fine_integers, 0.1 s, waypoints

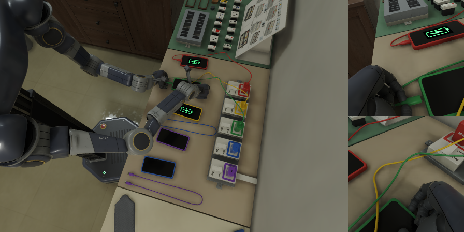R 630 100 1, -15 43 -89, 99 1 -16, 17, tips 19 27 104, 16 73 108, 6 44 72, -10 41 64, -21 40 58. L 480 163 -5, 41 -12 -91, -26 -97 2, 0, tips 18 -40 105, 19 -57 106, 7 -45 62, -10 -43 56, -22 -42 51. Base. Camera 467 -386 920, 2 36 -93, 99 -15 -4
63005,10037,126,-19343,-18844,-2751,1662,1884,2667,10374,1646,7307,10776,614,4353,7234,-985,4078,6411,-2137,3964,5810,48039,16318,-495,29745,-3809,6575,0,1846,-3960,10541,1869,-5678,10625,677,-4483,6235,-1022,-4252,5575,-2179,-4171,5056,0,0,0

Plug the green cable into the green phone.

62399,10228,-850,-19260,-18900,-2579,1690,1658,2386,10629,1675,6996,10759,616,4354,7246,-989,4076,6412,-2109,3966,5823,48482,16131,-759,29767,-3899,6500,0,2151,-6122,8930,2364,-3615,9223,677,-4488,6317,-1036,-4278,5543,-2136,-4171,5054,12,3,-3
